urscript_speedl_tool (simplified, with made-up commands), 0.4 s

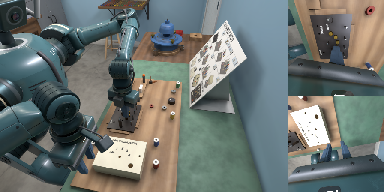R -158 406 219, 0 100 0, -20 0 -98, 30. L -87 499 474, -1 100 -2, 90 0 -44, 0. Base. Camera 548, -2 65 76, 100 3 0

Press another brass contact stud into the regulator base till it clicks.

right: speedl(in_tool([0.000, 0.000, 0.000, 0.00, 0.00, 0.00]), a=5)
right: rq_move(186)
left: speedl(in_tool([0.001, 0.000, 0.017, 0.00, 0.00, 0.00]), a=5)
left: rq_move(254)
set_base([0.000, 0.000, 0.000])
